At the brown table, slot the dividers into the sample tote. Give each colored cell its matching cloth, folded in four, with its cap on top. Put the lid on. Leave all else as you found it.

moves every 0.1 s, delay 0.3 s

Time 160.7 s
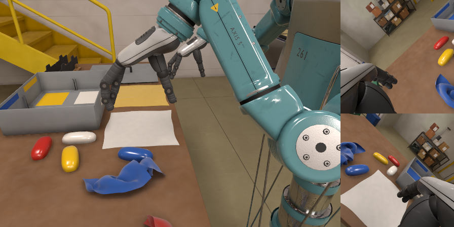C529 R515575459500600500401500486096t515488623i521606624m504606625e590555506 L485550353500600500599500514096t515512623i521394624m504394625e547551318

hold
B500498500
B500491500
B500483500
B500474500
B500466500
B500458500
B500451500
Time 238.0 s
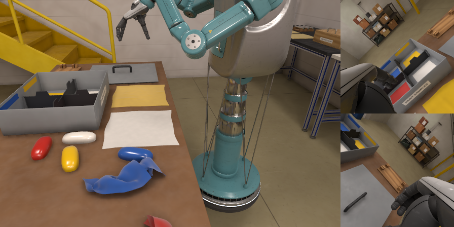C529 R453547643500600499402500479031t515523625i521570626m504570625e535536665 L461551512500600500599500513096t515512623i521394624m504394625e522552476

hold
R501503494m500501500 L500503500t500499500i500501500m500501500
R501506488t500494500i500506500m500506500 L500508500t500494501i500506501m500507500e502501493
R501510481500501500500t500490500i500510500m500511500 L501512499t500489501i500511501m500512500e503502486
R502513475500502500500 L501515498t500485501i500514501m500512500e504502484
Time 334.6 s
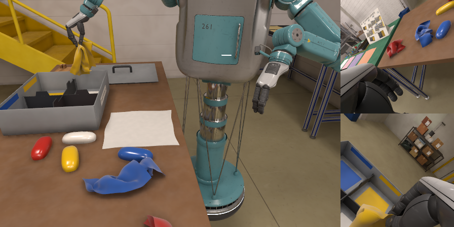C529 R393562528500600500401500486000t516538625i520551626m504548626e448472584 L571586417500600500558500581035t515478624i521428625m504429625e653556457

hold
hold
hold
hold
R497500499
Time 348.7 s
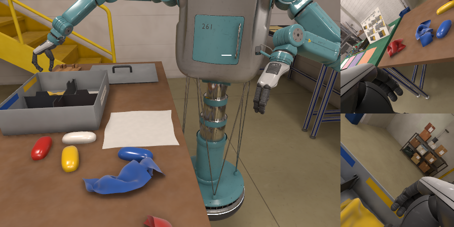C529 R350590528495600499403495478026t515526624i521567625m504567625e427505568 L571586417500600500558500582035t515478624i521428625m504429625e653556458

R508487517501496498500
R506490512500497498500
R504493508
R502496505500499499500
R501499502
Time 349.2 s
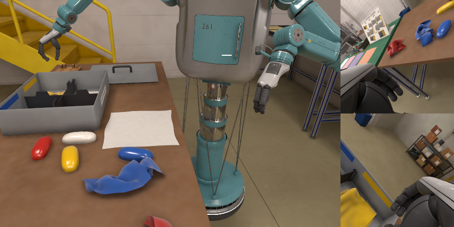C529 R355580539498600500404498471026t515526624i521567625m504567625e432492573 L571586417500600500558500582035t515478624i521428625m504429625e653556458

hold
hold
R501501497
R508506487499498497500
R521514467498495493500
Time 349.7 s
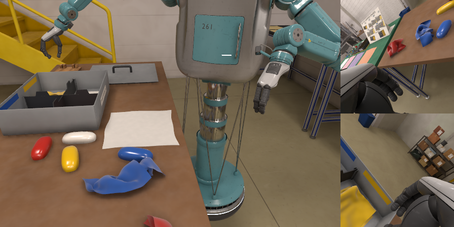C529 R356579541500600499405500469026t515526624i521567625m504567625e433490575 L571586417500600500558500582035t515478624i521428625m504429625e653556458

R536522444497491488500
R553525424496487484500e491525491
R569521411496482483500e490532489
R580514407497477484500
R584509413500473488500
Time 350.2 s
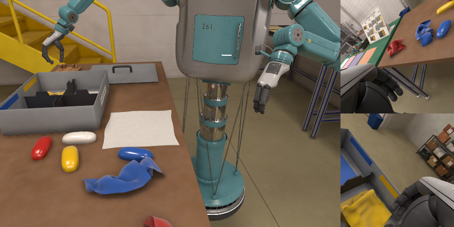C529 R364584528509600497408508462026t515526624i521567625m504567625e431494573 L571586417500600500558500582035t515478624i521428625m504429625e653556458

R582505425502471494500
R574499436502472500500e495545470
R564493445501474505500e500549471
R554487453499479509500e504548470
R543479459497485511500e509547472
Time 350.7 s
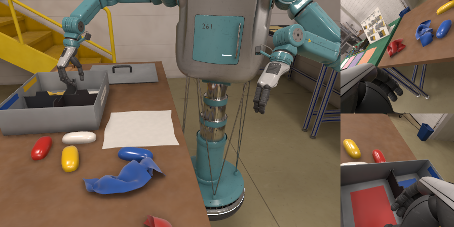C529 R405591483532595505435526429026t515526624i521567625m504567625e426513563 L571586417500600500558500582035t515478624i521428625m504429625e653556458

R532473466495491511500e513546473
R523472474494496511500e515542476
R514472482494501510500e516536480
R507474489494504508500e517531482
R503478495495506505500e516526486
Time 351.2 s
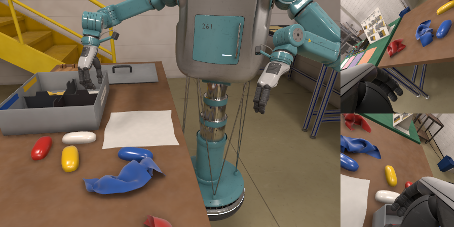C529 R430582459514598512459516410026t515526624i521567625m504567625e429538548 L571586417500600500558500582035t515478624i521428625m504429625e653556458

R501484499496507504500e514521489
R500488501497506502500e511514492
R500494501499503501500e506508495
R500498500500501501500
hold
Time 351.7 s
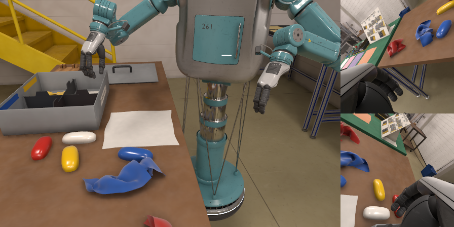C529 R434570453501600501451502413026t515526624i521567625m504567625e437553539 L571586417500600500558500582035t515478624i521428625m504429625e653556458

hold
hold
hold
B500502496
B501506488
B502511478
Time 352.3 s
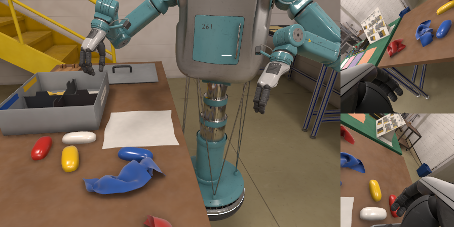C529 R433568454500600500449500414026t515526624i521567625m504567625e438555538 L571586417500600500558500582035t515478624i521428625m504429625e653557458

B503515469
B503518462
B504522454
B505525447
B506529441
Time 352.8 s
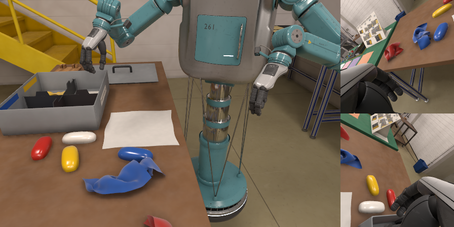C529 R432568460500600500442500418026t515526624i521567625m504567625e442555543 L567586413500600500564500577035t515478624i521428625m504429625e652557450

B507531435
B508533430
B508535426
B508537422
B508538420
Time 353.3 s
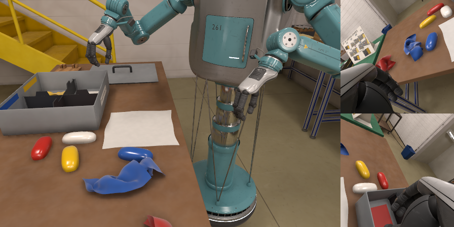C529 R433568481500600500426500433026t515526624i521567625m504567625e459555559 L554586405500600500579500561035t515478624i521428625m504429625e645557424

B509539419
B509539419
B509538420
B508537422
B508536424
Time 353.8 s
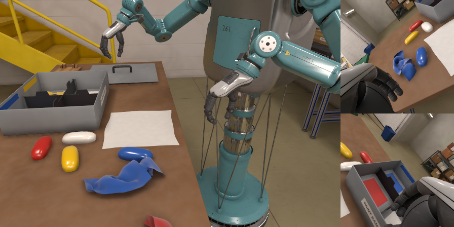C529 R440568508500600500409500458026t515526624i521567625m504567625e488555574 L533586400500600500594500535035t515478624i521428625m504429625e626557390

B508534428
B507532432
B506530438
B505527444
B505523451
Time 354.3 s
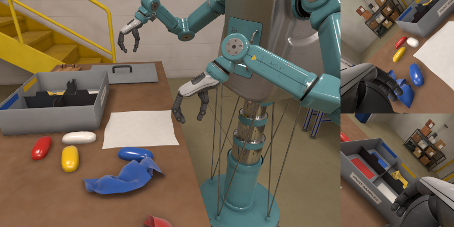C529 R454568530500600500401500486026t515526624i521567625m504567625e520555580 L512586400500600500600500507035t515478624i521428625m504429625e598557364

B504520458
B503516466
B502512474
B501508483
R500500501 B501504492
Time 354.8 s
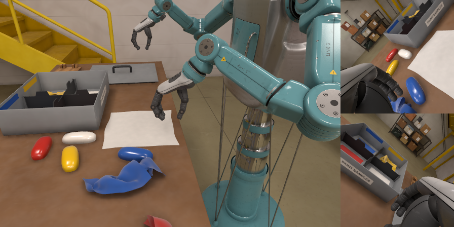C529 R467568543500600500400500505026t515526624i521567625m504567625e542555578 L499586403500600500599500487035t515478624i521428625m504429625e574557351

hold
hold
hold
hold
hold
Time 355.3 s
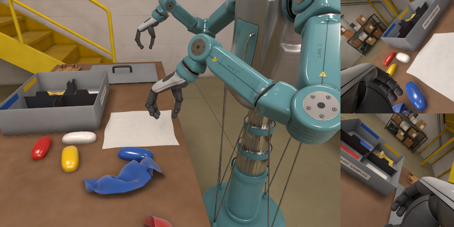C529 R470568545500600500400500510026t515526624i521567625m504567625e548555577 L496586405500600500599500483035t515478624i521428625m504429625e568557348

hold
R500501497t500496500i500504500m500504500 L499501502t500504500i500497501m500496500
R500503493500499500500t500490500i500510500m500510500 L497502503500499500500t500509500i500491501m500491500
R499505489t500488500i500512500m500512500 L495503505500498500500i500492500
R499506486500499500500 L494504506500498500500
R500508482500498500500 L493505508500497500500
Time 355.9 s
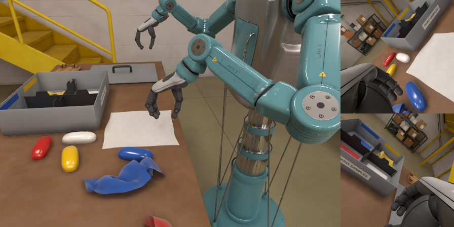C529 R470569544500600500400500509030t515524624i521570625m504570625e548555577 L496586405500600500599500483038t515480624i521426626m504426626e568557349

R500509478500498500500 L492506509500497500500
R499511474500498500500 L490508511500496500500
R499513470500497500500 L487509513500496500500
R499515466500496500500 L486510515500495500500
R498516463499496500500 L486511516500495500500
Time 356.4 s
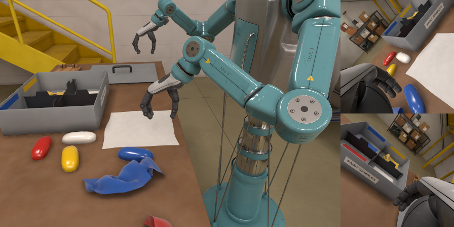C529 R470573535500600501400500507051t515514624i521580625m504580625e546558573 L492589409500600500599500488052t515487624i521420625m504420626e564560353

R498516462499497500500 L485511517500494501500
R499516462500497500500 L484511517500494501500
R499516462500496500500 L485511517500494500500
R499517462500496500500 L485511516500495500500
R499517462500496501500 L485511516500495500500
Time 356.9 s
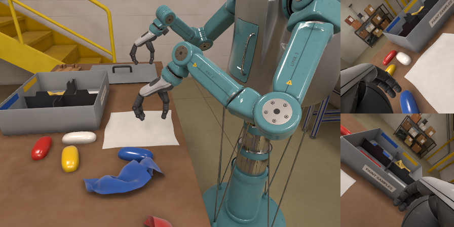C529 R468581517500600500400500501051t515514624i521580625m504580625e541563563 L484594417500600500600500498052t515487624i521420625m504420626e557566364

R499516462500497501500 L485512516500495501500
R498516462499497500500 L487514514500496501500
R499518463499497500500 L490517511500497500500
R500524469500497500500 L492521508
R500530476 L494523506
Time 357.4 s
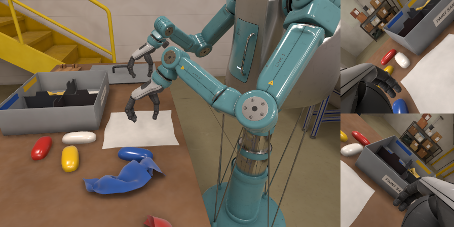C529 R468589497500600501400500494051t515514624i521580625m504580625e538568550 L477600426500600500600500507052t515487624i521420625m504420626e551569375

R501535482 L495524505500500499500
R501537485499500499500 L495524504
R501535487 L497522503
R501533489 L499521501
R501529493e504503495 L500518501
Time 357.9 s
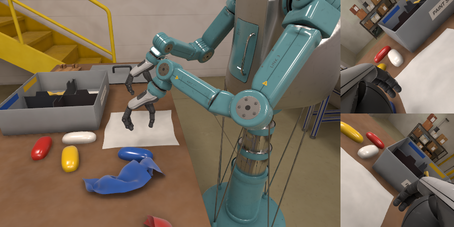C529 R467604483501600500400501491051t515514624i521580625m504580625e538572539 L473612430502600500600498509052t515487624i521420625m504420626e550572382

R500525497 L500516500
R500521499500500500500 L500513500
R501518499 L500511500
R500513500 L500508500e499500499
R500509500 L500506500
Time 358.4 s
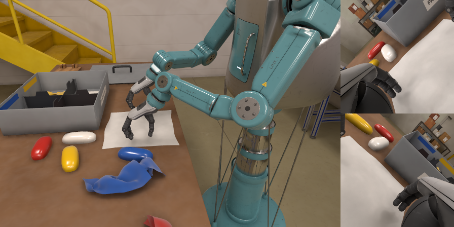C529 R468620479502600500400502491051t515514624i521580625m504580625e541575535 L472622430502600500600498509052t515487624i521420625m504420626e552573384

R500505500
hold
L500500500
hold
hold
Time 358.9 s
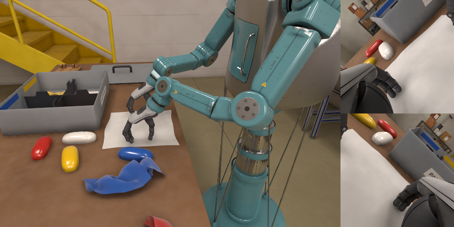C529 R468625479502600500400502491051t515514624i521580625m504580625e542576534 L472625430502600500600498509052t515487624i521420625m504420626e552573384

hold
R500502500 L500501500
R500503500 L500502500
R500503500 L500503500
R500504500 L500503500
hold
L501503500
